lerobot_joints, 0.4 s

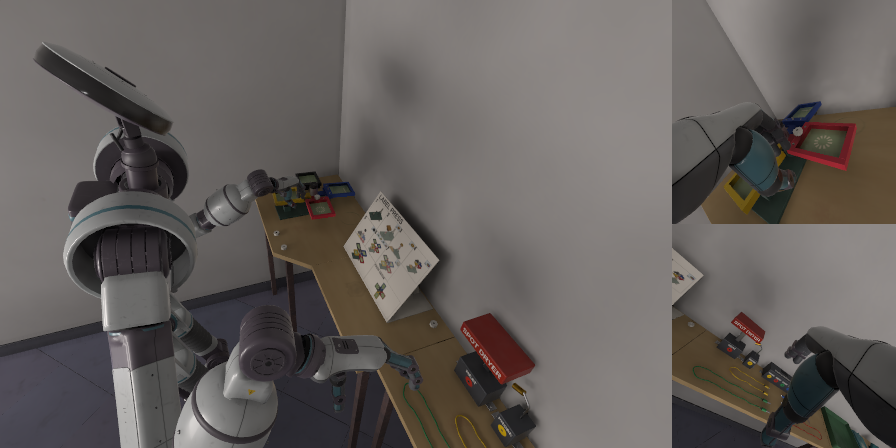R joints 1 43 55 141 50 -97 3, 396 -574 386, 27 -26 -93, 95 -11 30, 119, tips 21 -14 152, 30 130 154, 6 130 155. L joints 1 23 8 135 -9 -82 46, 524 420 139, 32 12 -94, -71 -63 -32, 36, tips 21 -30 153, 34 -86 154, 9 -86 155. Torso joints 555. Base. Camera 200 -827 1019, 30 72 -62, 93 -36 3
{"right_j1.pos": 0.5, "right_j2.pos": 43.4, "right_j3.pos": 54.8, "right_j4.pos": 140.8, "right_j5.pos": 50.0, "right_j6.pos": -96.6, "right_j7.pos": 3.3, "right_grip.pos": 100, "right_thumb_x.pos": 21.3, "right_thumb_y.pos": -13.6, "right_thumb_z.pos": 151.9, "right_index_x.pos": 29.9, "right_index_y.pos": 129.6, "right_index_z.pos": 153.6, "right_middle_x.pos": 5.7, "right_middle_y.pos": 130.3, "right_middle_z.pos": 154.5, "left_j1.pos": 1.3, "left_j2.pos": 23.2, "left_j3.pos": 8.2, "left_j4.pos": 134.9, "left_j5.pos": -8.9, "left_j6.pos": -82.3, "left_j7.pos": 45.6, "left_grip.pos": 30, "left_thumb_x.pos": 21.2, "left_thumb_y.pos": -30.0, "left_thumb_z.pos": 153.3, "left_index_x.pos": 33.6, "left_index_y.pos": -86.3, "left_index_z.pos": 154.3, "left_middle_x.pos": 8.6, "left_middle_y.pos": -86.0, "left_middle_z.pos": 154.7, "t1.pos": 555.2, "forward.pos": 0.0, "left.pos": 0.0, "turn_left.pos": 0.0}

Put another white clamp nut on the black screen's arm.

{"right_j1.pos": 0.5, "right_j2.pos": 43.4, "right_j3.pos": 54.8, "right_j4.pos": 140.7, "right_j5.pos": 50.0, "right_j6.pos": -96.6, "right_j7.pos": 3.2, "right_grip.pos": 100, "right_thumb_x.pos": 21.2, "right_thumb_y.pos": -13.5, "right_thumb_z.pos": 151.9, "right_index_x.pos": 30.0, "right_index_y.pos": 129.5, "right_index_z.pos": 153.6, "right_middle_x.pos": 5.7, "right_middle_y.pos": 130.2, "right_middle_z.pos": 154.5, "left_j1.pos": 3.1, "left_j2.pos": 14.4, "left_j3.pos": 5.7, "left_j4.pos": 136.4, "left_j5.pos": -23.1, "left_j6.pos": -92.7, "left_j7.pos": 54.1, "left_grip.pos": 30, "left_thumb_x.pos": 21.3, "left_thumb_y.pos": -30.0, "left_thumb_z.pos": 153.2, "left_index_x.pos": 33.6, "left_index_y.pos": -86.3, "left_index_z.pos": 154.3, "left_middle_x.pos": 8.6, "left_middle_y.pos": -86.1, "left_middle_z.pos": 154.6, "t1.pos": 555.3, "forward.pos": -0.2, "left.pos": 0.0, "turn_left.pos": 0.0}
